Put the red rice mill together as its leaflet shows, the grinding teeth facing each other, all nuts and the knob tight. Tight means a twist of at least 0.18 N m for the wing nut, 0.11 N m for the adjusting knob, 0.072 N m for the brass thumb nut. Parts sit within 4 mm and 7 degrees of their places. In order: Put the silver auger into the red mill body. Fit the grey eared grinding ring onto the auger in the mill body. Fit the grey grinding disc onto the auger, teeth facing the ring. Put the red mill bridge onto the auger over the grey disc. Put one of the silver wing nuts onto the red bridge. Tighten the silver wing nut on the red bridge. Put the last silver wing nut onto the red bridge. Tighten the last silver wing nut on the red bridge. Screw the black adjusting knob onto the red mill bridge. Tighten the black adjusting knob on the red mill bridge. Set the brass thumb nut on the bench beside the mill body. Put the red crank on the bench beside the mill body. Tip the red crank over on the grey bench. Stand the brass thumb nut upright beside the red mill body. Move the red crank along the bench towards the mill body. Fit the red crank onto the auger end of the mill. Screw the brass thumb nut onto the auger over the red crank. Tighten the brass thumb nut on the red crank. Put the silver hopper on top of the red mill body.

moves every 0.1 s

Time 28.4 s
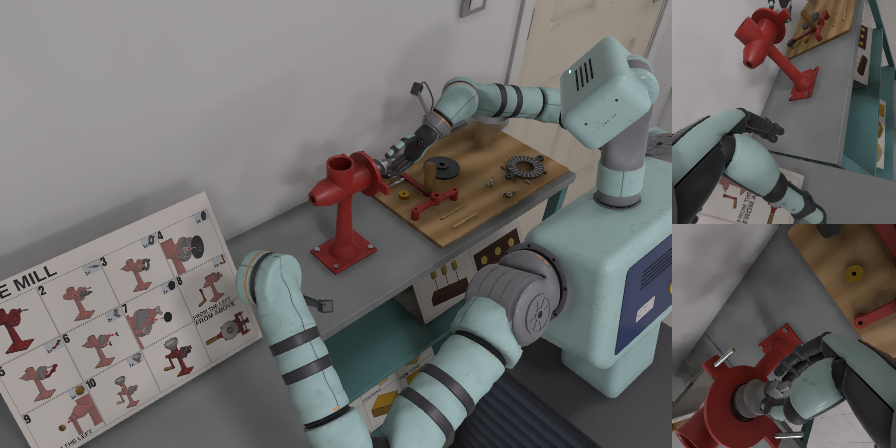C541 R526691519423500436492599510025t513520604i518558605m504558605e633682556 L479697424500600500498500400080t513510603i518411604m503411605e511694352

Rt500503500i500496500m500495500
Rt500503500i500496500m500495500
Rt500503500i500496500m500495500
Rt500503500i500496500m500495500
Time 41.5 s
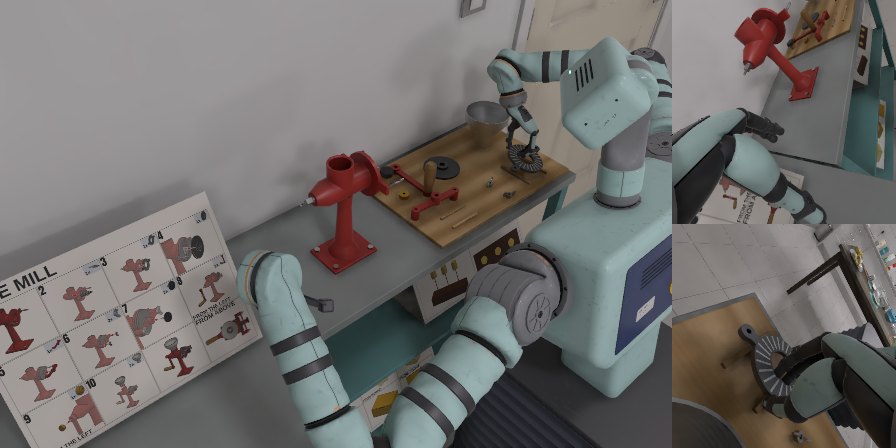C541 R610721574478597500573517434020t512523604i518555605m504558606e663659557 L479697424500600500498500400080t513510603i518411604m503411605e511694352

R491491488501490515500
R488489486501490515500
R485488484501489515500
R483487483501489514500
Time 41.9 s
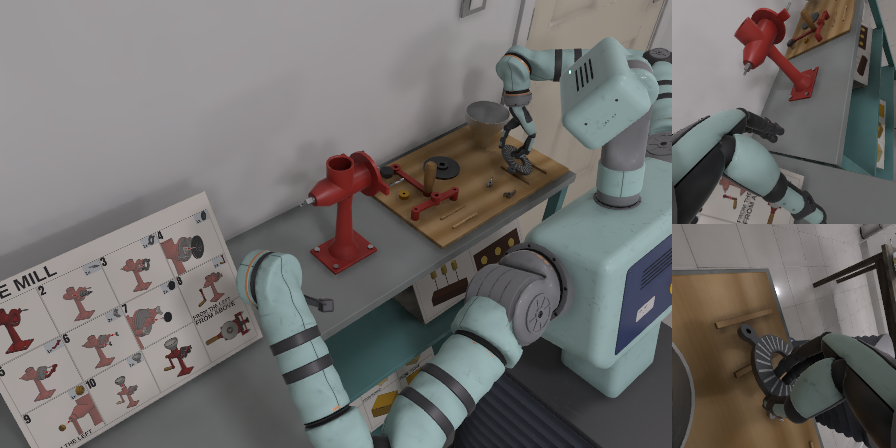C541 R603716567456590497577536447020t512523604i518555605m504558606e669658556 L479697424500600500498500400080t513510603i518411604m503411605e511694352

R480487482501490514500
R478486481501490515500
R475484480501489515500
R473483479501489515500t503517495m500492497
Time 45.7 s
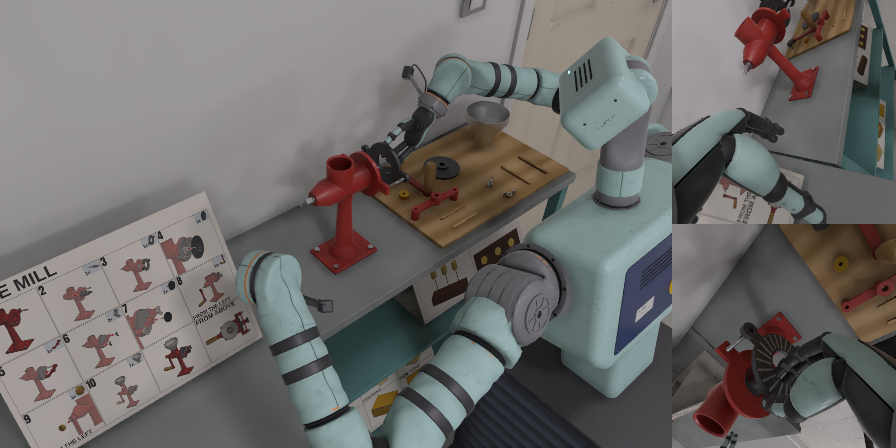C541 R525682518425508434507600504020t513523604i518555605m504557605e627672556 L479697424500600500498500400080t513510603i518411604m503411605e511694352

hold
R501498499
R500499498498501499500
R498499497498501498500
R498498497
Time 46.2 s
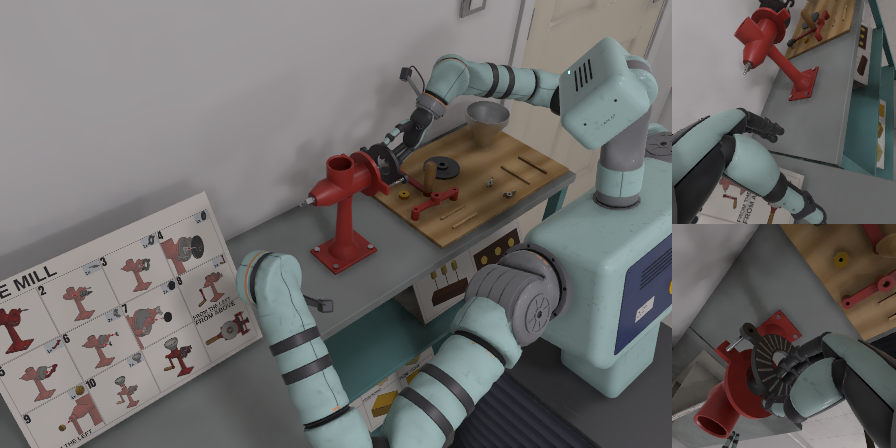C541 R524682517425508434509600503020t513523604i518555605m504557605e626672555 L479697424500600500498500400080t513510603i518411604m503411605e511694352

R498497496
R498498496
R498498497
R498498497
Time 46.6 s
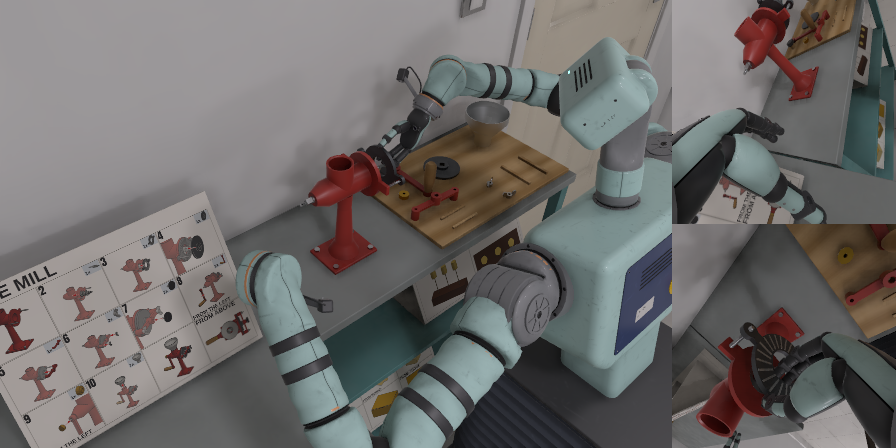C541 R522682515425508434509600502020t513523604i518555605m504557605e624672555 L479697424500600500498500400080t513510603i518411604m503411605e511694352

R498498497
R498498497
R498498497
R500498498
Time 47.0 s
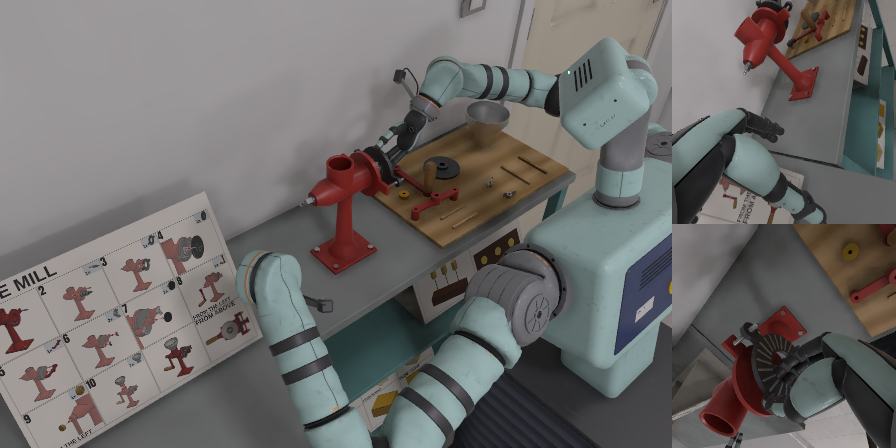C541 R520682514425508435509600502020t513523604i518555605m504557605e622672554 L479697424500600500498500400080t513510603i518411604m503411605e511694352

hold
hold
Rt500509498i499493498m500496499
Rt499500500i500499500m500499500
Rt500499500i500501500m500501500
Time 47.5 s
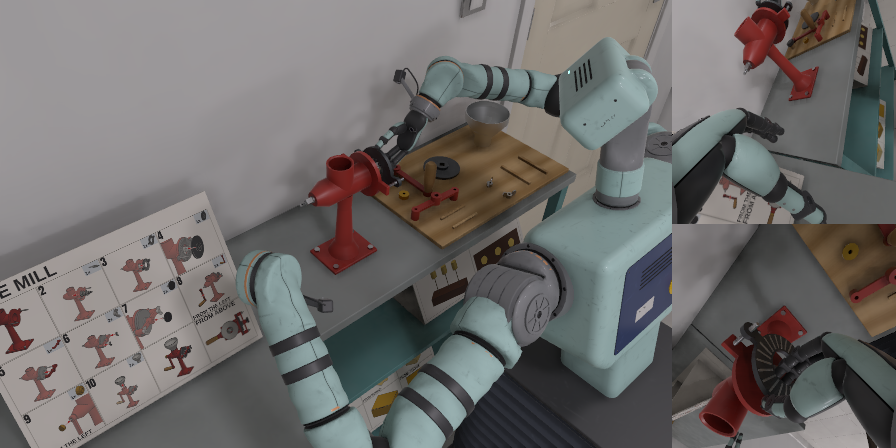C541 R521682514425508435509600503022t513522604i518556606m504558605e622672554 L479697424500600500498500400080t513510603i518411604m503411605e511694352

Rt500499500i500502500m500502500
Rt500498500i500502500m500502500
Rt500497500i500502500m500502500
Rt500491500i500509500m500508500
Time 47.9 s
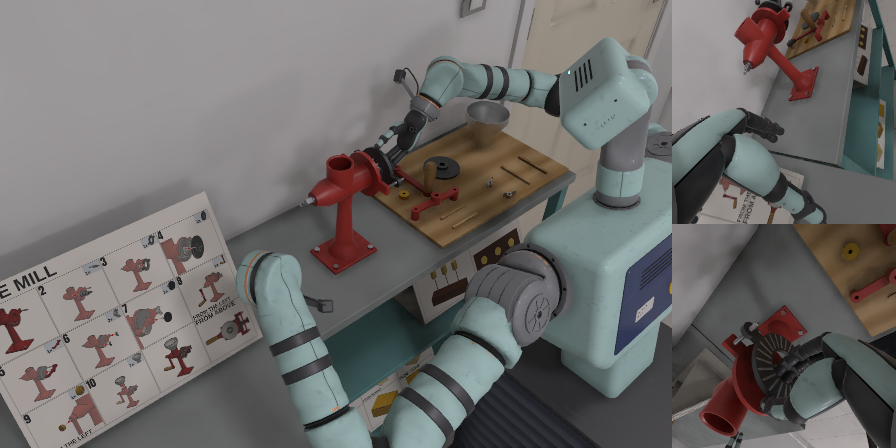C541 R521682514425508435509600503027t513520604i518559606m504561606e622672554 L479697424500600500498500400080t513510603i518411604m503411605e511694352

Rt500487500i500514499m500516499
Rt500485500i500515499
Rm499508500
Rt500494500i499510500
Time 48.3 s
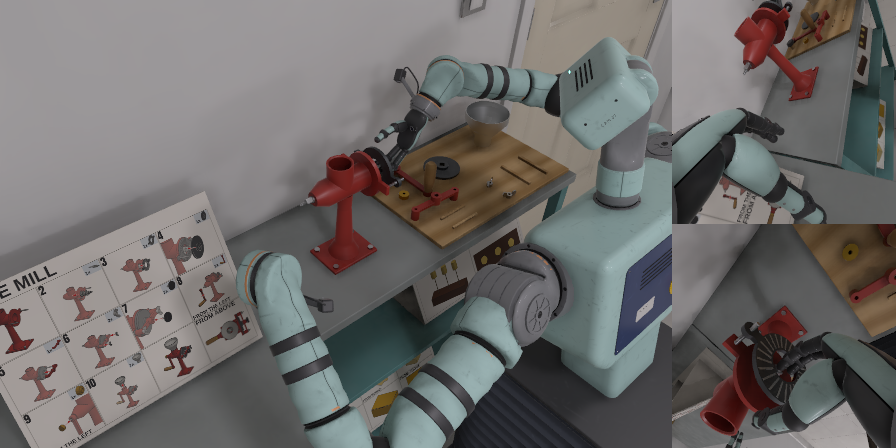C541 R521682514425508435508600503054t513505604i518568605m504575605e622672554 L479697424500600500498500400080t513510603i518411604m503411605e511694352

Ri499511500
Ri499512500
Ri499513500
Ri499513499
Ri499514499
Ri499515498
Ri499516498
R504500500i499517498
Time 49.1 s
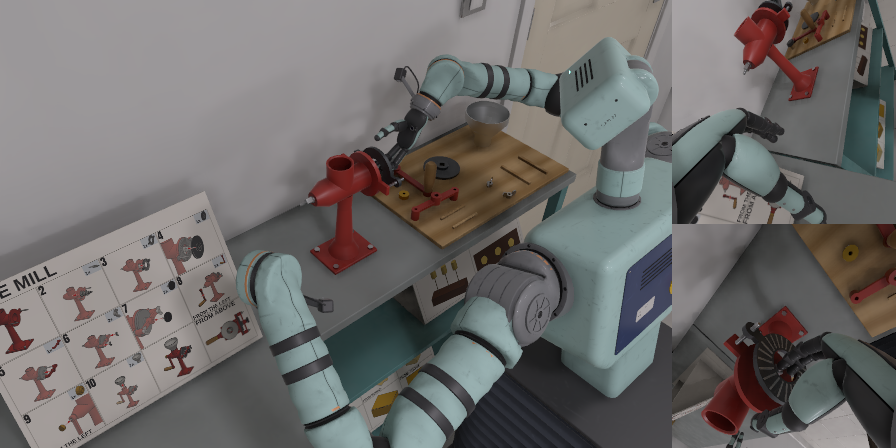C541 R521681515425508435508600503056t513504604i518569606m503575606e622671554 L479697424500600500498500400080t513510603i518411604m503411605e511694352

R507500503i498518497
R510501505i498517497
R510501506499500501500i499509498
R508502505499501502500i501493501
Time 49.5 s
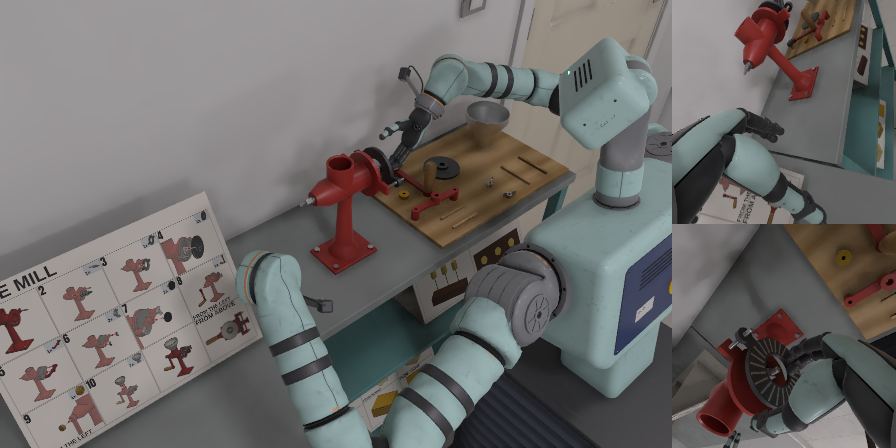C541 R523682517425508435508600502064t513504604i516586603m503575606e626672555 L479697424500600500498500400080t513510603i518411604m503411605e511694352

R505506503499501502500i501489502
R503509501499501503500i501490502
R502510500499502503500
R502510500500502503500
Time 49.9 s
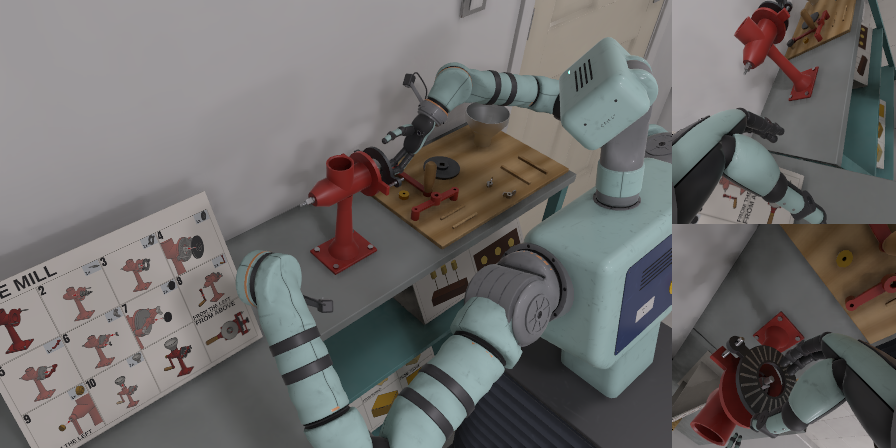C541 R524685517423504436505600501059t513504604i517576605m503575606e629677556 L479697424500600500498500400080t513510603i518411604m503411605e511694352

R502509499500501503500i500499500
R501508499499501503500
R499506498
R498504497
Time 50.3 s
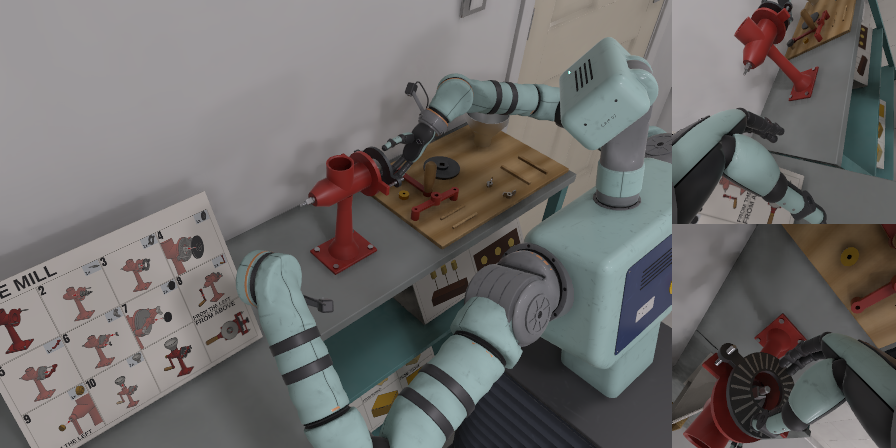C541 R524690517422500437500600500058t513504604i518574606m503575606e630680555 L479697424500600500498500400080t513510603i518411604m503411605e511694352

R498501497
R499499498
R501498499500500501500
hold
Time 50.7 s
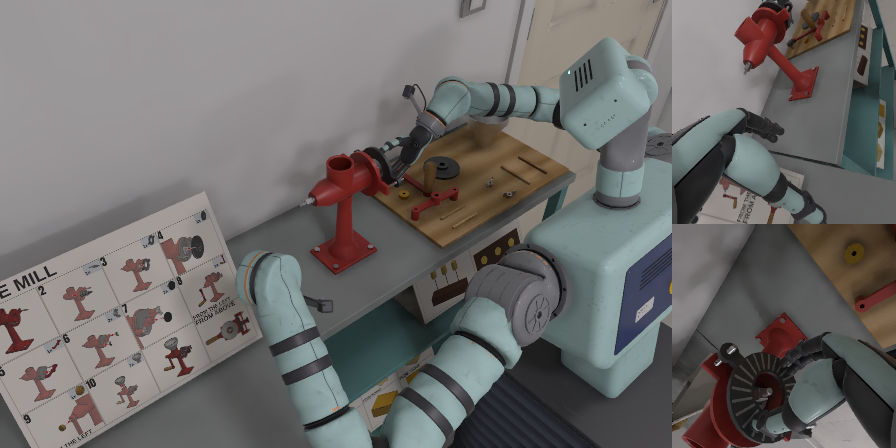C541 R523690516422500437500600500058t513504604i518574606m503575606e629681555 L479697424500600500498500400080t513510603i518411604m503411605e511694352

hold
hold
R500499499
R498499497
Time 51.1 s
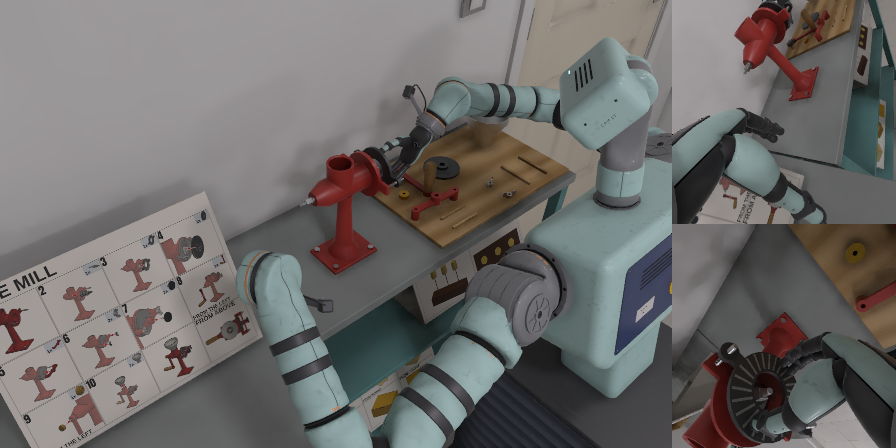C541 R523690516422500437500600500058t513504604i518574606m503575606e629681555 L479697424500600500498500400080t513510603i518411604m503411605e511694352

R498498496
R498498497
R497498497
R497499496
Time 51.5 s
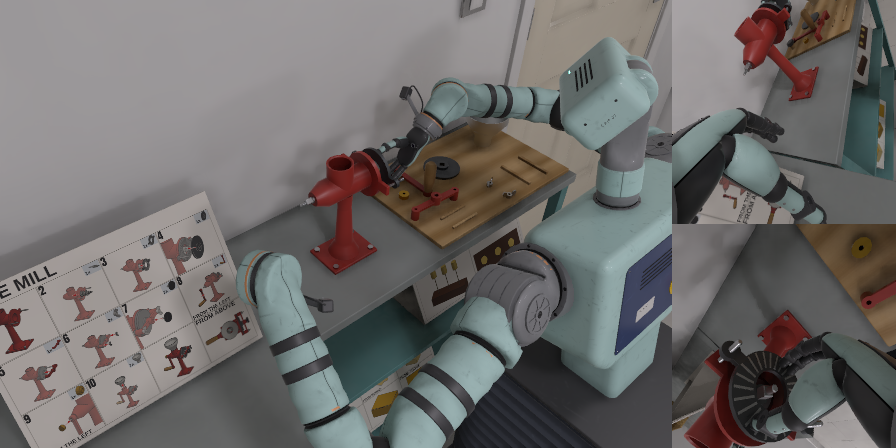C541 R521690515422500437500600500058t513504604i518574606m503575606e627681555 L479697424500600500498500400080t513510603i518411604m503411605e511694352

R497499496
R497498496
R497498496m501500500
R498499497
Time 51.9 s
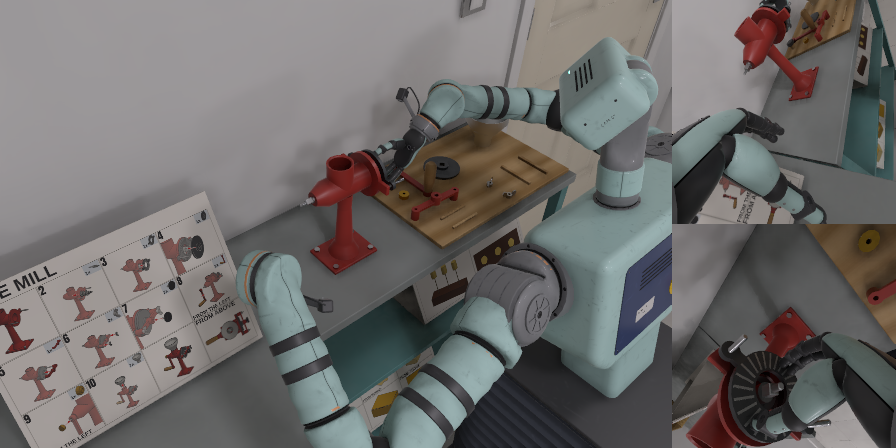C541 R519690513422500437500600500058t513504604i518574606m503575606e625681554 L479697424500600500498500400080t513510603i518411604m503411605e511694352

R498499497
R497498496m500500499
R497498496
R497499496
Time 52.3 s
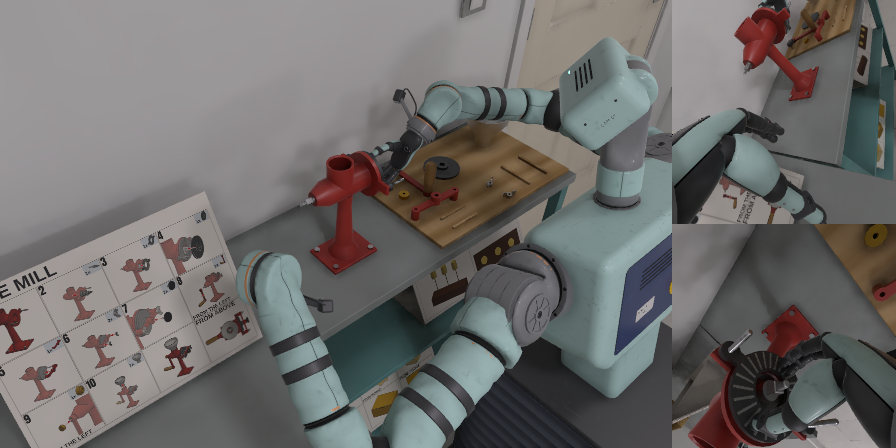C541 R517690512422500437500600500058t513504604i518574606m504574605e623681553 L479697424500600500498500400080t513510603i518411604m503411605e511694352

hold
R500498498m500500501
hold
hold
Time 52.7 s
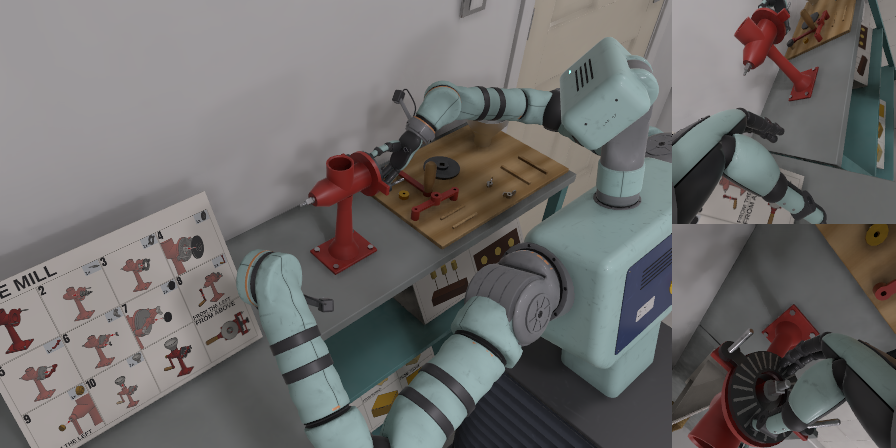C541 R517690512422500438500600500058t513504604i518574605m504574605e622680553 L479697424500600500498500400080t513510603i518411604m503411605e511694352

R510498507
R521498515i500501500
R526499519
R525498518
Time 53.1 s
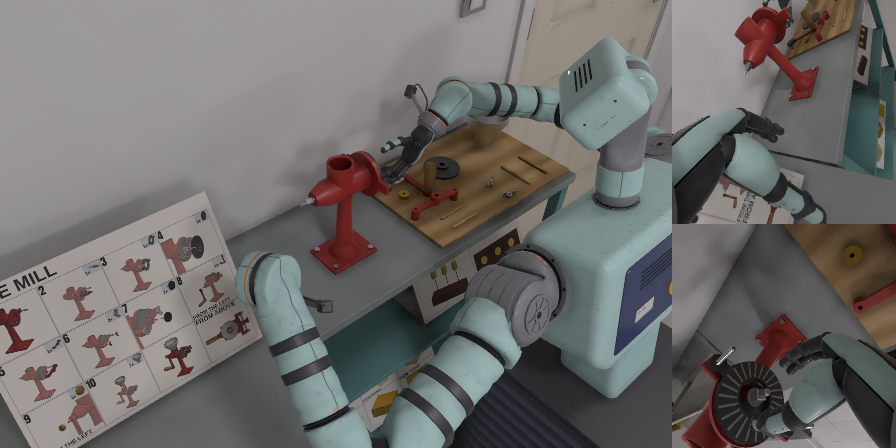C541 R525690518422500438500600500058t513504604i518575605m504574606e630681555 L479697424500600500498500400080t513510603i518411604m503411605e511694352

R516498511
hold
R501499499500500500500
hold
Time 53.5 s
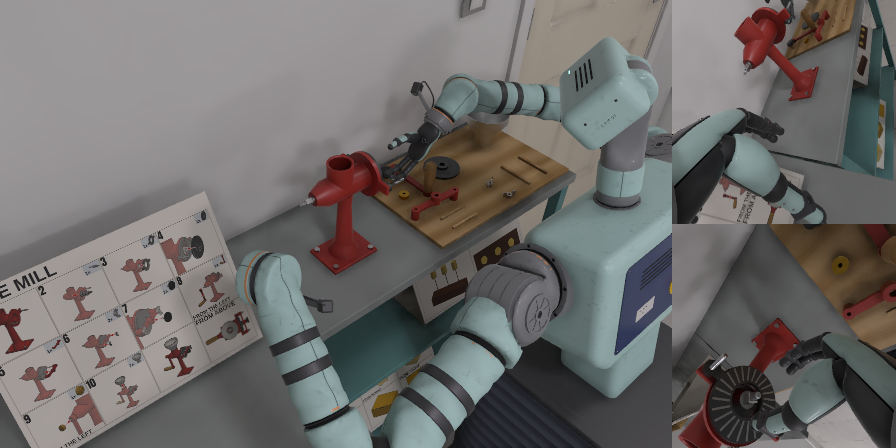C541 R527690520422500438500600500058t513504604i518575605m504574606e634681556 L479697424500600500498500400080t513510603i518411604m503411605e511694352

hold
hold
Rt500499500i500502500m500496499
Rt500494500i498507500m500481492
